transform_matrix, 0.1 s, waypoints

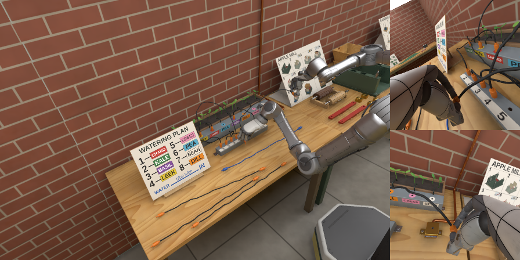R 659 -14 194, -2 24 -97, 92 -38 -11, 2, tips 18 38 122, 19 63 123, 7 49 68, -11 46 60. L 638 410 82, 18 12 -98, -15 -98 -15, 2, tips 17 -37 122, 19 -63 123, 7 -49 67, -11 -47 60. Base. Camera -171 1158 1003, 70 -38 -60, -55 -83 -12
right matrix: 0.392 0.920 -0.016 0.659 0.894 -0.377 0.242 -0.014 0.217 -0.110 -0.970 0.194; gripper: 0.002; thumb: 0.018 0.038 0.122; index: 0.019 0.063 0.123; middle: 0.007 0.049 0.068; ring: -0.011 0.046 0.060
left matrix: 0.973 -0.149 0.176 0.638 -0.171 -0.978 0.120 0.410 0.154 -0.147 -0.977 0.082; gripper: 0.002; thumb: 0.017 -0.037 0.122; index: 0.019 -0.063 0.123; middle: 0.007 -0.049 0.067; ring: -0.011 -0.047 0.060
base: 0.000 0.000 0.000

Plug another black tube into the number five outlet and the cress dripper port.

right matrix: 0.415 0.909 0.026 0.720 0.835 -0.392 0.386 0.041 0.361 -0.139 -0.922 0.174; gripper: 0.000; thumb: 0.022 0.060 0.112; index: 0.023 0.043 0.112; ring: -0.011 0.047 0.060
left matrix: 0.960 0.056 0.273 0.677 0.040 -0.997 0.062 0.360 0.276 -0.049 -0.960 0.072; gripper: 0.000; thumb: 0.018 -0.055 0.114; index: 0.023 -0.045 0.112
base: 0.000 -0.001 0.000
